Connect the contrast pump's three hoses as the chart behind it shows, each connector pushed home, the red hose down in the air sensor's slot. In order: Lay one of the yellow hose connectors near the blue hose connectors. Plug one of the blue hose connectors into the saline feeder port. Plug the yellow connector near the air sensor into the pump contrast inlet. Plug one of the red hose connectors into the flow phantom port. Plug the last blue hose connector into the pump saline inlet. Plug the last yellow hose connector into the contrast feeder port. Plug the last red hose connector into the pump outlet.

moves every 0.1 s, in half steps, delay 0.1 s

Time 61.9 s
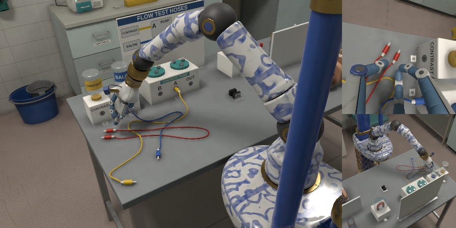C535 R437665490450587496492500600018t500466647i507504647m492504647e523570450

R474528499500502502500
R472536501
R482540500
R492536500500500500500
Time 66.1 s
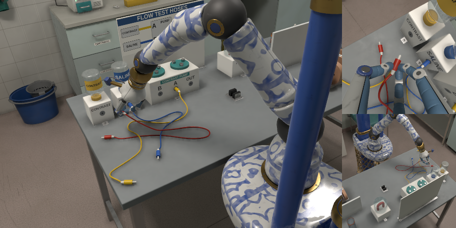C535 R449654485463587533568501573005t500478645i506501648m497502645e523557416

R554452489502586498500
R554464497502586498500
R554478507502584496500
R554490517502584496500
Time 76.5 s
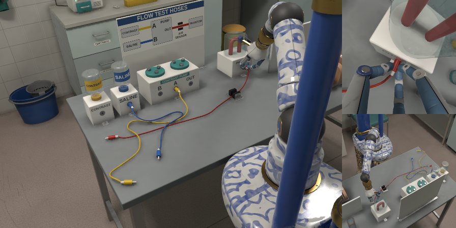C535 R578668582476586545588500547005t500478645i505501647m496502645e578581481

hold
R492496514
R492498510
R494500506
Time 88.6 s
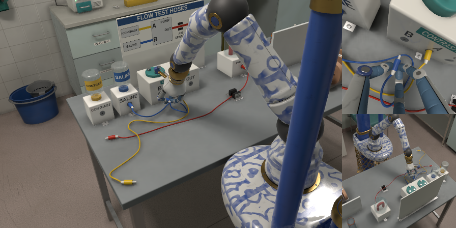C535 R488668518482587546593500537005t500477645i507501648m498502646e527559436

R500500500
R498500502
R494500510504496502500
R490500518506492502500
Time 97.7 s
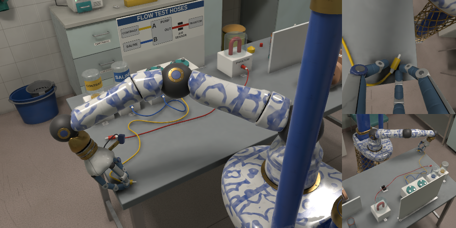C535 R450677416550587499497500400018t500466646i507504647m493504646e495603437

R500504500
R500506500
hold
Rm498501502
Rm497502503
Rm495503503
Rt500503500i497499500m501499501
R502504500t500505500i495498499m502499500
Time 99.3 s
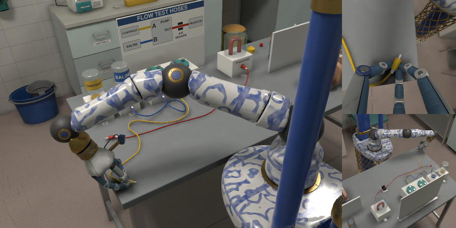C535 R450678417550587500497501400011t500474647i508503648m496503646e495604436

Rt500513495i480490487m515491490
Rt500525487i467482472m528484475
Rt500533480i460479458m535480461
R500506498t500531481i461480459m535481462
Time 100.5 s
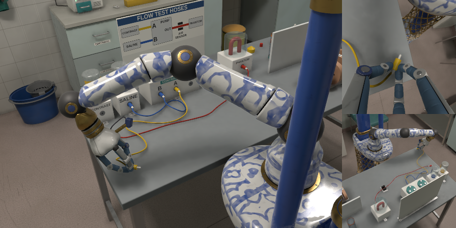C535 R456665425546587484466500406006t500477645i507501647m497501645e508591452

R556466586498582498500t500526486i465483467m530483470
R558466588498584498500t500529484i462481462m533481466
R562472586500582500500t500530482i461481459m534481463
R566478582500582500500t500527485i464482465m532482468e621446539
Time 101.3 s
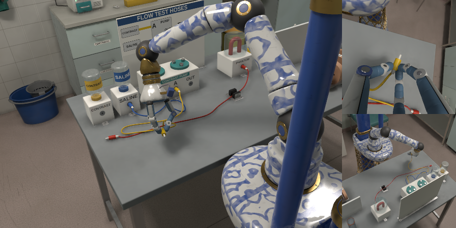C535 R482656458501587450400500497005t500478645i507501647m497502645e555567468

R576500568500580500500
R578500570498582500500
R576500568498580500500t500523489i468484472m527484475
R576500566500580498500t500526486i465483467m530483470
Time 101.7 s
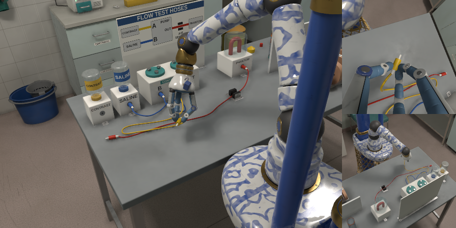C535 R497656473472586458416499554006t500477645i507501647m497502645e573558459

R574500570500578498500t500529484i462481462m533481466
R572500574500576500500t500530482i461481459m534480463e543478459
R570500582500572500500
R566500586500568498500
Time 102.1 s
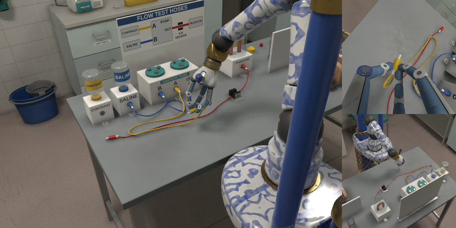C535 R512656489454586479458500591005t500478645i506501647m497502645e582553450

R564500586500566498500t500529483i461480460
R562500586500564500500
R560500582502562500500
R548500577502552498500
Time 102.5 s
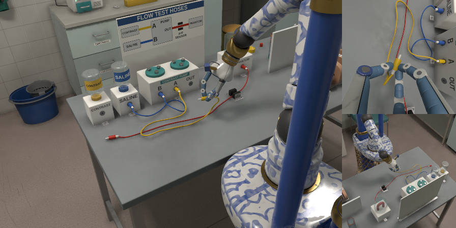C535 R524656505450586499499501600005t500478645i506501647m497502645e585552448

R510500574502522498500
R468500573500488500500
R434500566500462500500t500527485i463481463m532481467
R417500554502454500500t500522489i468484472m527484475
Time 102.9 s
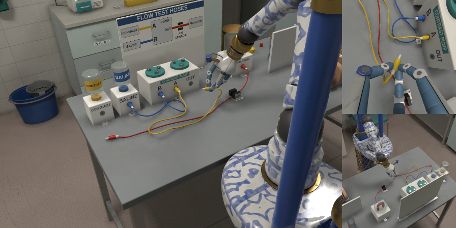C535 R526656523450586506513501599005t500478645i506501647m497502645e583559459

R403502517502462500500t500520490i469485474m526485477
R398506483502474500500t500522489i468484472m527484475
R395504461502482500500i469485473m527484476
R397504455502486500500t500521490i469485474m526485477
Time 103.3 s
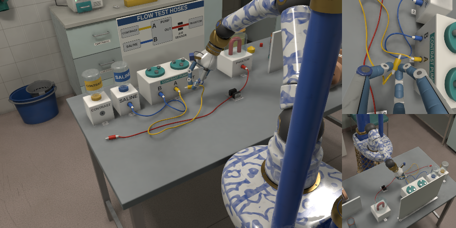C535 R506657525451587494488500599005t500478645i507501647m497502645e574565468

R397506453500488500500e456510509
R395506453500488502500e454514509
R397504455e448510505
R399506451t500523489i468484472m528484475
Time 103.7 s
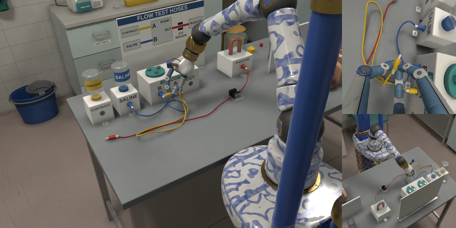C535 R484658516451587490479500598006t500478645i507501647m497502645e563567469

R399506449500506500500
R401508447500512500500t500526486i465483467m530482470
R403506447500516500500t500528484i462481462m533481466
R405506447502518500500t500530482i461480459m534480463
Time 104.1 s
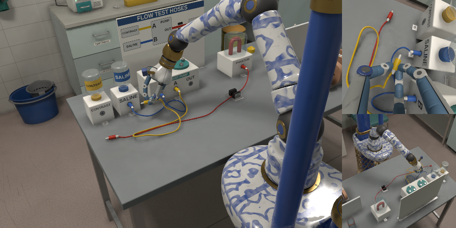C535 R462660505451587492484500599005t500478645i507501647m497502645e549568466

R411508450502530500500
R419512454500544500500t500529483
R429514456500560500500
R441514462502568500500
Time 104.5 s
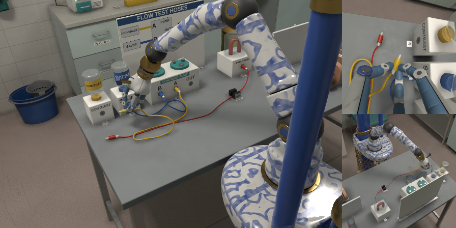C535 R444662495451587504509501600005t500478645i506501647m497502645e533566455

R465504475502548502500
R488500492502520502500
Rt500527485i463481463m532481467
Rt500522489i468484472m527484475
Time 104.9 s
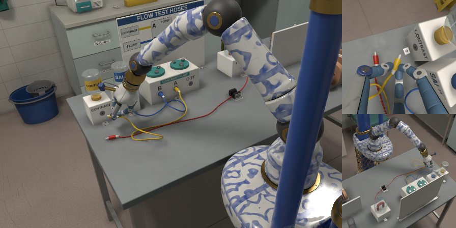C535 R438663492453586518536500593005t500478645i506501647m497502645e526565446

Rt500520490i469485474m526485477
hold
hold
R484508488500534498500t500521490
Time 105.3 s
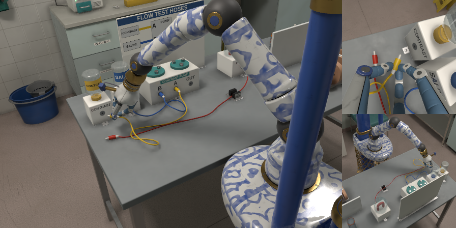C535 R438663492453586518536500593005t500478645i507501647m497502645e526565445

R471514477500568498500
R467512471502580500500t500522489i468484472m527484475
R477508479502578500500t500525486i465482467m530482470
R482506490502568500500t500528484i462481462m533481466
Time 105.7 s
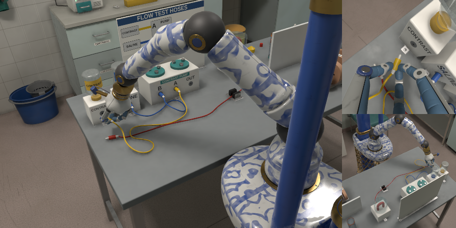C535 R433666488468587537576501565005t500478645i507501647m497502645e510570423

R482508494504556500500t500530482i461480459m534480463
R488506500504540500500
R494504504502524500500t500529483
R498502502500512500500t500527485i463481463m532481467
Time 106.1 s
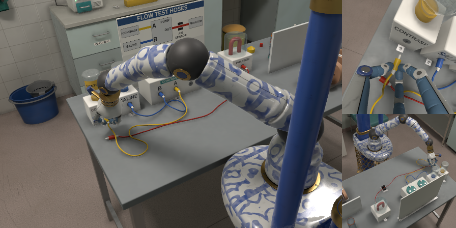C535 R430667487480586546592501539005t500478645i507501647m498502645e502579414

Rt500521489i468484472m527484475
Rt500520490i469485474m526485477
hold
R500500502
R498500510502496500500
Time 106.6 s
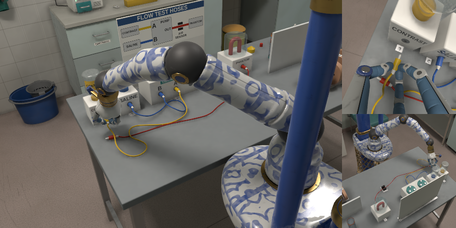C535 R430667487481587546593501537005t500478645i507501647m497502645e501579413

R493500520502492500500
R489500528502488500500
R489500532502488502500
R489500530502492502500
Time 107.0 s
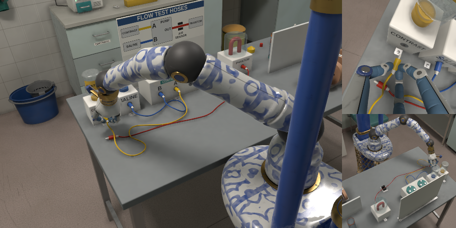C535 R429668492478586546590500543005t500478645i507501647m497502645e501580418

R489500524
R492500518500498500500
R494500514
R494500512
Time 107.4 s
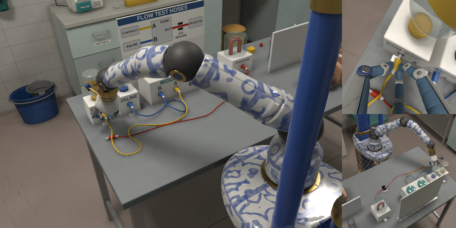C535 R427668496477586546589500545005t500478645i507501647m497502645e500582421

R492498512t500522489i468484472m527484475
R494500514t500525487i465482467m530482470
R494500514t500528484i463481462m533480465
R494500516t500529483i462480460m534480463
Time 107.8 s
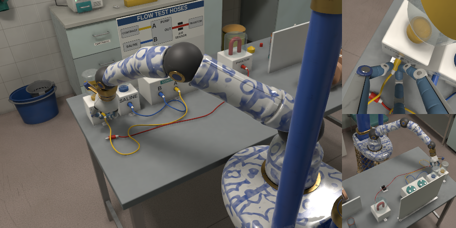C535 R426668498477586546589500546005t500478645i506501647m497502645e500584423

R494502518
R493502520
R493502520m535480463
R496500514
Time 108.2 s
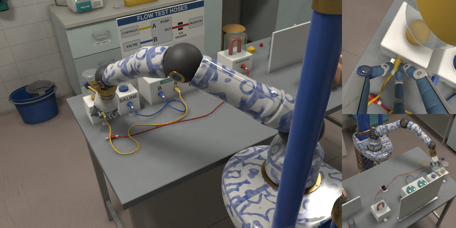C535 R425668499477586545589500546005t500479645i506501647m497502645e500584424

hold
R498500512
R500500508
R502500502
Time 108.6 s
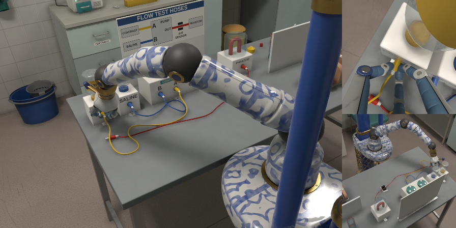C535 R425668499476586546589500546005t500478645i506501647m497502645e500584424

R504500496
hold
hold
Rt500512494i475488480m520488483
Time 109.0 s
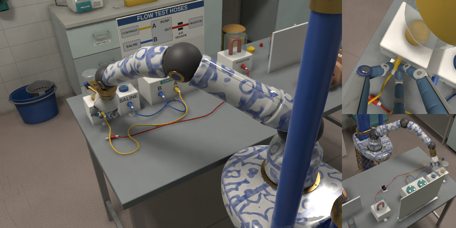C535 R425668499476586546589500545005t500478645i506501647m497502645e500584423

Rt500482499i501503499m496502501
Rt500484498
Rt500483498i500504500
Rt500495501i499502500
Rt500503503
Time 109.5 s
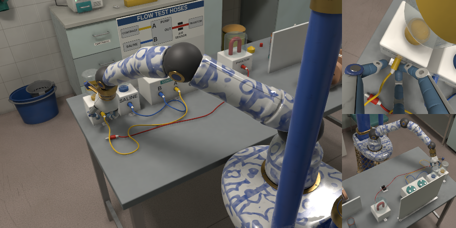C535 R425668498477586546589500545020t500462643i508504646m493504646e500584423

Rt500506503
Rt500505502
hold
hold
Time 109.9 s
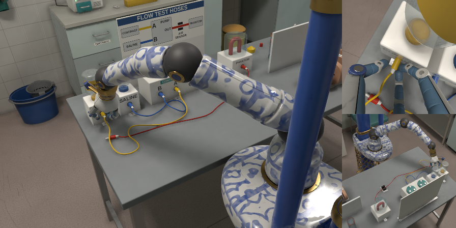C535 R425668498477586546589500545018t500466646i508504647m493504646e500584423

hold
R506484490
R511470480500496500500
R511458470498486498500
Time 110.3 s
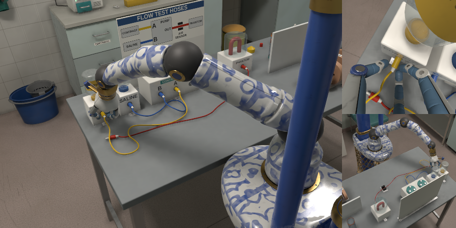C535 R426665497476585546589500546018t500466647i508504647m493504646e501581421

R509460466496472496500
R503474470492454492500
R497486474488438490500
R491494476486428488500
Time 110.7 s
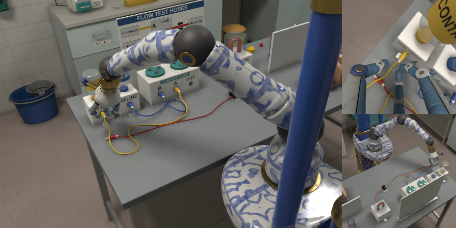C535 R427659490468589533571499571018t500466647i508504647m493504646e509572426

R487496474488424488500
R485498472490422486500
R485500472492422486500
R485508472494426486500
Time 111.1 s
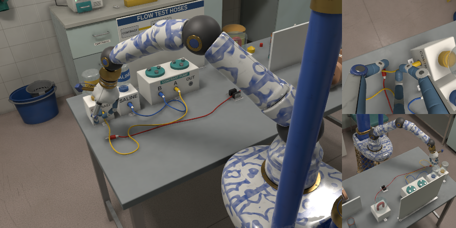C535 R424659483466594510523498597018t500466647i508504647m493504646e512574439

R487518472496432486500
R489526476498442488500
R490526482498454490500
R492520488500468492500
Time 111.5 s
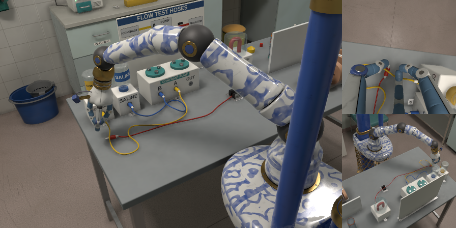C535 R422663478474597496481499598018t500466647i508504647m493504646e508583445

R496514492500478496500
R498506494
hold
R500500500500500500500
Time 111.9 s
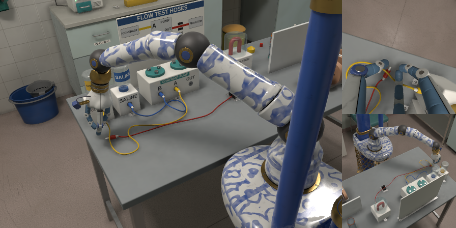C535 R421665476477597493471500596018t500466647i508504647m493504646e507586446

hold
R500502500
R502514500500502498500
R504526502502504494500
R506536504502504494500
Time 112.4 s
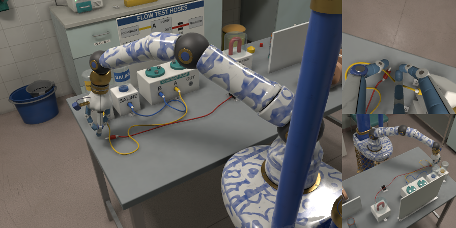C535 R421668477479597494472500596018t500466647i508504647m493504646e506587446

R510538504502504494500
R516530504
R520518505
R524506507500500498500
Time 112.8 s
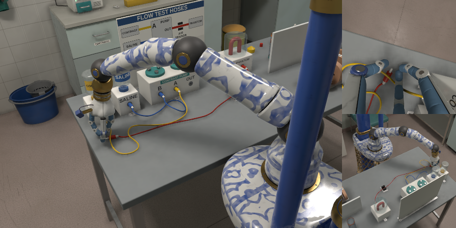C535 R424675478481598495474500597018t500466647i508504647m493504646e506588446

R526502507
R526500507
R524500507
R522500507498500504500
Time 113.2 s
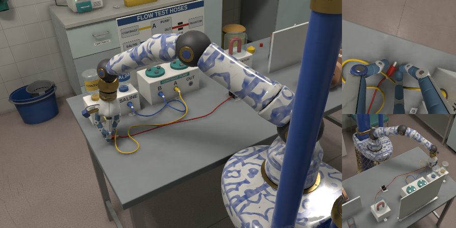C535 R429675479482598495474500597018t500466647i508504647m493504646e508584447

R520500505498500510500
R516498504496500518500
R510500500491500526500
R508502500489500532500
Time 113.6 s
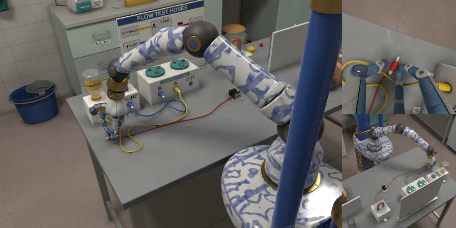C535 R432675480470595492474500597018t500466647i508504647m493504646e515579451

R506500500491500532500
R506500500493500526500
R504502500494500518500
hold
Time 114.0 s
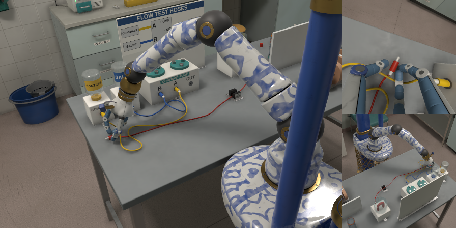C535 R433675480454588488474500597018t500466647i508504647m493505646e522576456

R500502500498500504500
hold
hold
hold
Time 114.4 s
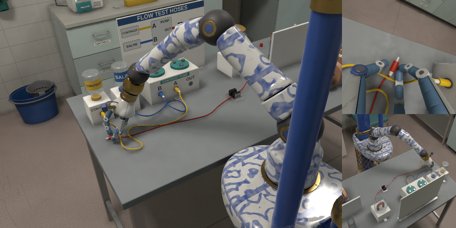C535 R433676480452587487474500597018t500466647i508504647m493505646e524576459

R500502498
R500506498
hold
hold
hold
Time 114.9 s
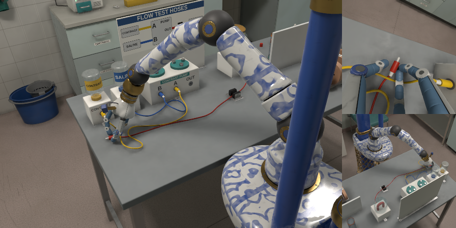C535 R433676479452587487474500597018t500466647i508504647m494505646e524577459

R502502500
R502506500
hold
R500502500
hold
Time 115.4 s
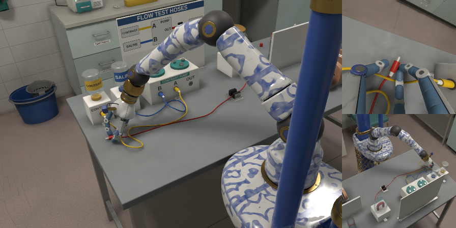C535 R433677480452587487474500597017t500466647i508504647m494505646e524577459

hold
hold
R500504500
R500508500
Rm498499502
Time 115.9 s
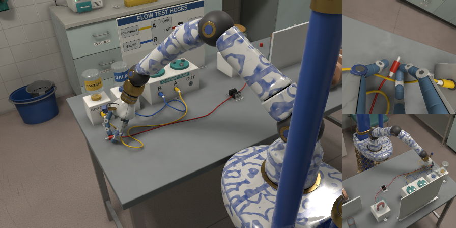C535 R433677480452587487474500597017t500466647i508504647m495504645e524577459

Rm495499503
Rm493499504
Rt500501500m491499504
Rt500503500i496499500m501498501
R506504500t500505500i494498499m503497500
R510502500t500505500i493497499
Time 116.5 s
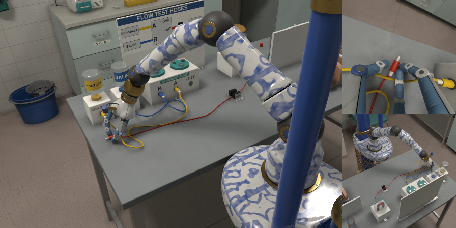C535 R433677480452587487474500597014t500469647i509504648m497503647e524577459

R510504502t500505500i491497498m503497500
R506506502t500505500
R502508502t500505500
Rt500501500i491498496m502498499
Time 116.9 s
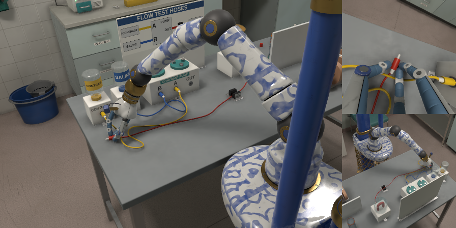C535 R434677480451586487474500597010t500473647i510502650m499502647e525577460

R500510500t500514494i475489484m517489487
Rt500526487i461481467m530481471
Rt500533481i455478453m538478457
R502508502i455479454m537478458
hold
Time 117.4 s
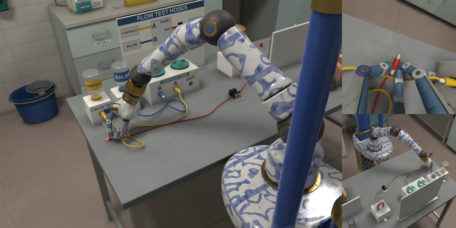C535 R434678480452586486474501597006t500476645i509499649m500500646e525577460

Rm536479459
hold
hold
R496492500t500530483
R494478494502498498500
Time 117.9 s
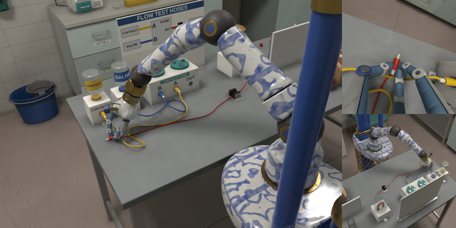C535 R434678480451586486474500597006t500477645i509499649m501501646e525577460

R497466474502492500500t500528485i457481458m534479463
R507466452500486500500t500522489i462484468m529482472
R522472437500484500500t500521490i463485470m528483474
R536480429500484500500t500523489i461484467m529482471
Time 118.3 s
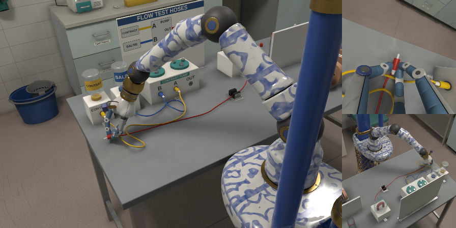C535 R435672473453587484468500595006t500477645i509499649m500501646e527571456

R546484425500484500500t500526487i458482462m532480466
R552488427498486498500t500529484i456480457m535479461
R556492427498488498500t500524488i460483466m530481470
R560492430498490500500i460483465m531481469
